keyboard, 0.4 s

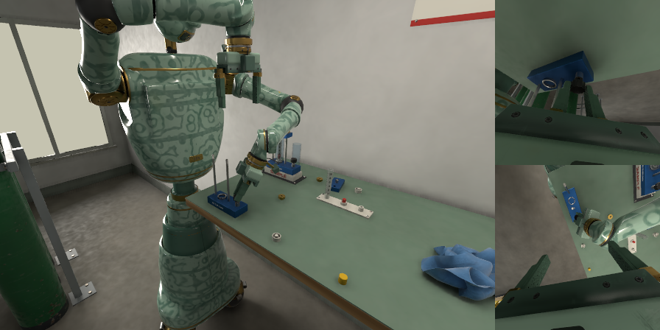R -22 83 660, 0 100 0, 76 0 66, 110. L -38 397 687, -46 89 -6, 15 1 -99, 27. Base. Camera 467, 0 39 92, 100 1 0

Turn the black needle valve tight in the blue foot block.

L> f1 s1 e50 j1 x7
